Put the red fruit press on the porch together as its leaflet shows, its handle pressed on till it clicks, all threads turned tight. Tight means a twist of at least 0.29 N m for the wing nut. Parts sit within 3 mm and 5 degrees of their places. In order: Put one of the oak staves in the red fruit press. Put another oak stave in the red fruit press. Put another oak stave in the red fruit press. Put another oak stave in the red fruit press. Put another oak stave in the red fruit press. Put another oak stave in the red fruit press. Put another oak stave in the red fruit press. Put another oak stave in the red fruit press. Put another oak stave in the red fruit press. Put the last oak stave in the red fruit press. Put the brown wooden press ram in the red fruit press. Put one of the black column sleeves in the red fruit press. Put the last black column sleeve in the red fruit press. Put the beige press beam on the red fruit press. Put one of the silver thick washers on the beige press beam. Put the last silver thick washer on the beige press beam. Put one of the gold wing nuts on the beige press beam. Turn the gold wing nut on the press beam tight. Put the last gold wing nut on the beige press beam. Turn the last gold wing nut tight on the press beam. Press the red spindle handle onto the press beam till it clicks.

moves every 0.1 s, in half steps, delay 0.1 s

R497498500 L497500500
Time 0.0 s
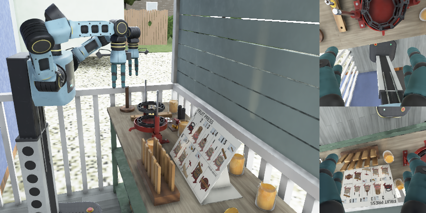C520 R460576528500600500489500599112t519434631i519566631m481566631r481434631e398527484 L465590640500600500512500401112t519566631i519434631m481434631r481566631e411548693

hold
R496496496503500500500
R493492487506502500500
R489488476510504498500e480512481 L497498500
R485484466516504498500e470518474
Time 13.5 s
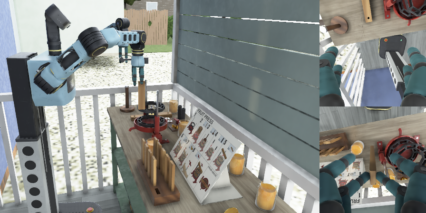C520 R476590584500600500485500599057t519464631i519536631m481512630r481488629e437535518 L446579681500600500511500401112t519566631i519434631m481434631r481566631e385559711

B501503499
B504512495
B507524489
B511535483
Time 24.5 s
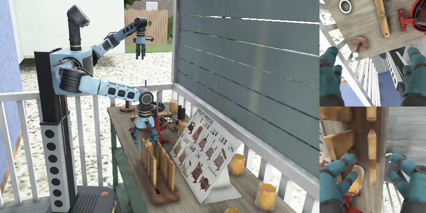C520 R488648527500600500405500470057t519463631i519537631m481536631r481464631e416571512 L472579714500600500496500400112t519566631i519434631m481434631r481566631e416559754

Rm500496502r500505501
Rm500491499r500510499
Rm500491499r500510499
Rm500490499r500510499
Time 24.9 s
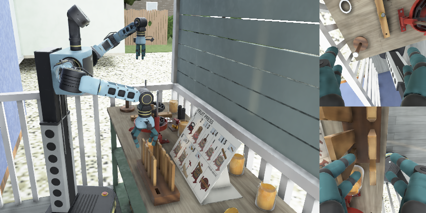C520 R488648527500600500405500470057t519463631i519537631m481529631r481473631e416571512 L472579714500600500496500400112t519566631i519434631m481434631r481566631e416559754

Rm500492499r500509499
Rm500493499r500508498
Rm500493499r500508498
Rm500493499r500508498
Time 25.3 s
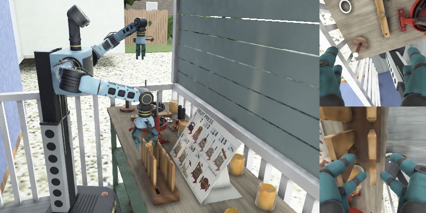C520 R488648527500600500405500470057t519463631i519537631m481520630r481482630e416571512 L472579714500600500496500400112t519566631i519434631m481434631r481566631e416559754

Rm500493499r500507499
Rm500494499r500506499
Rm500494499r500506499
Rm500494499r500506499
R499494501m500494498r500506498
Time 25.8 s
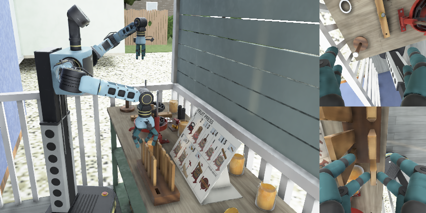C520 R488648527500600500405500470057t519463631i519537631m481514629r481489629e416571512 L472579714500600500496500400112t519566631i519434631m481434631r481566631e416559754

R499474501m500494498r500506498
R499450501
R496422507
R495406523
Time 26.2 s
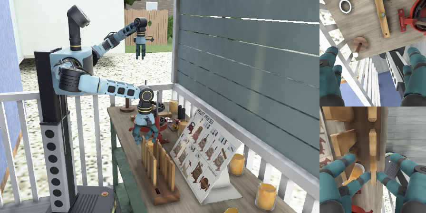C520 R488641528500600500405500470057t519463631i519537631m481514630r481489629e414570511 L472579714500600500496500400112t519566631i519434631m481434631r481566631e416559754

R492404561
R487414601e516466512
R484424631e530462520
R483430643e538456527
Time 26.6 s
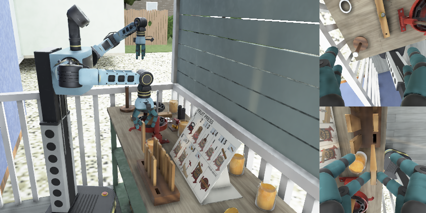C520 R487627539501600500405501470057t519463631i519537631m481514630r481489629e414567511 L472579714500600500496500400112t519566631i519434631m481434631r481566631e416559754

R481434648e548458534
R480436649e555454544
R480438649e558450552
R480438649e560448562
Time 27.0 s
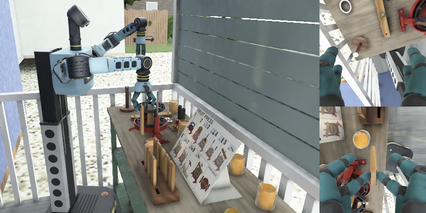C520 R484615564500600499405500470057t519463631i519537631m481514630r481489629e421559517 L472579714500600500496500400112t519566631i519434631m481434631r481566631e416559754

R480438649503498500500e560450570
R480436649e559450580
R480436649e556450589
R481436648e552452599
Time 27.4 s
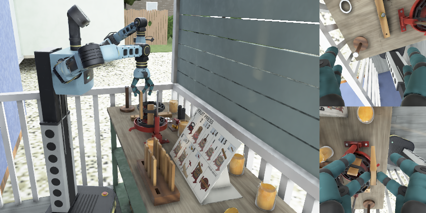C520 R481604590501600499405500470057t519463631i519537631m481514630r481489629e431550529 L472579714500600500496500400112t519566631i519434631m481434631r481566631e416559754

R481440645e545456603
R483444635
R485454612
R487464584
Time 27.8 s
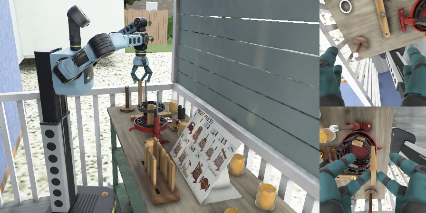C520 R478593617500600499405500469057t519463631i519537631m481514630r481489629e440541550 L472579715500600500496500400112t519566631i519434631m481434631r481566631e416559754

R490480548
hold
R497496503
hold
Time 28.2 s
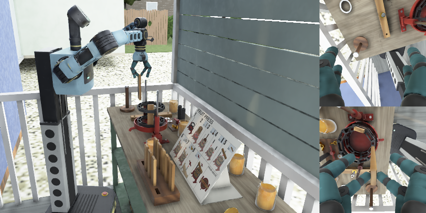C520 R477591623500600500405500469057t519463631i519537631m481514630r481489629e442539555 L472579714500600500496500400112t519566631i519434631m481434631r481566631e416559754

hold
R497518500
R496534499
R494546497
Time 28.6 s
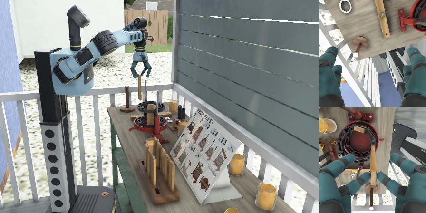C520 R477592623500600500405500469057t519463631i519537631m481514630r481489629e442540555 L472579714500600500496500400112t519566631i519434631m481434631r481566631e416559754

R494546497
R496538496
R497530497
R497522497
